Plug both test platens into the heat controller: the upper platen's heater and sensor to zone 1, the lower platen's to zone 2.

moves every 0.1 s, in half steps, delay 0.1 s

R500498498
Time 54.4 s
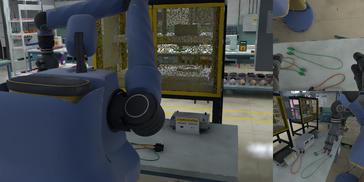C515 R390592614500600499410500543152t500408677i515590678m485590678e499486595

R500496498
R500488498e502490502
R498476496e502478502
R498464496e502466502
R498458498e502460502
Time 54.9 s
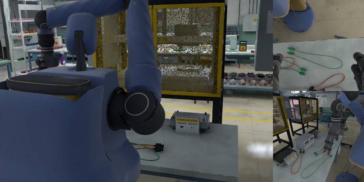C515 R390589614500600499410500543152t500408677i515590678m485590678e499484595

R500448498e502454500
R500442498e502452498
R500444498e502454496
R500454498e502458500
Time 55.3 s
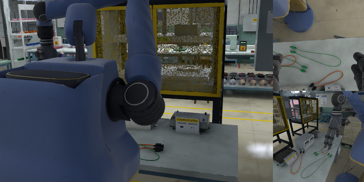C515 R390579614500600499410500543152t500408677i515590678m485590678e499474595

R498458498e502460502
R498456498e500458502
R498454498e502458500
R500456496e502460502
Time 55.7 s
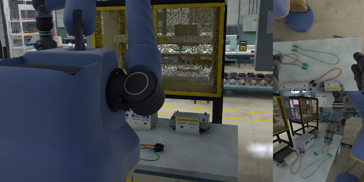C515 R390571614500600499410500543152t500408677i515590678m485590678e499465594

R500460496e502460502
R500458498e502458502
R498454498e502458502
R498454498e502458502
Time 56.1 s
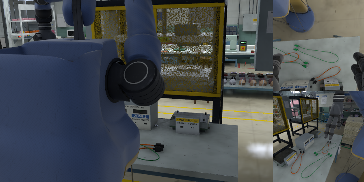C515 R390561614500600499410500543152t500408677i515590678m485590678e499456594

R500456498e502458502
R500454498e502458502
R500454498e502458502
R498456496e502458502
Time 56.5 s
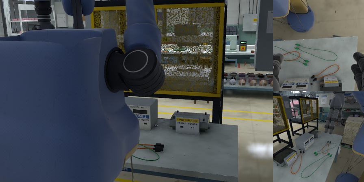C515 R390552614500600499410500543152t500408677i515590678m485590678e499447595

R498456496e502458502
R498456496e502458502
R500462498e502460504
R500472498e502468506
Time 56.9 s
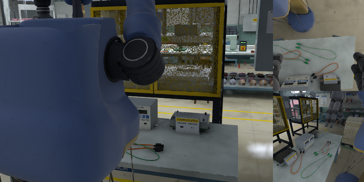C515 R390543614500600499410500543152t500408677i515590678m485590678e499438595

R500482498e502480506
hold
hold
hold
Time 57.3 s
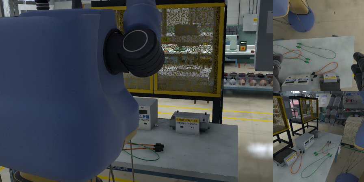C515 R390539614500600499410500543152t500408677i515590678m485590678e499433596

hold
hold
B500501500
B498506501
B496515503
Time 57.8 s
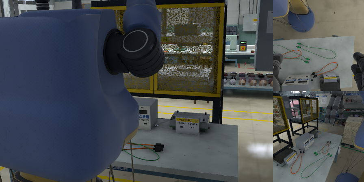C515 R390539614500600499410500543152t500408677i515590678m485590678e499433595

B494524505
B491532506
B489540507
B487548509
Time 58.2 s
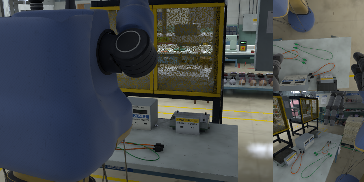C515 R383539615500600499409500542152t500408677i515590678m485590678e488433598

B486554510
B484559511
B483562512
B482565512
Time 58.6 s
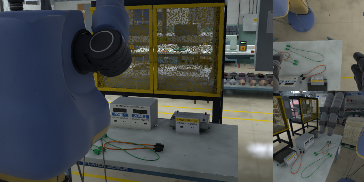C515 R355539617500600499408500539152t500408677i515590678m485590678e464433603

B482566512
B482566512
B482565512
B483562512
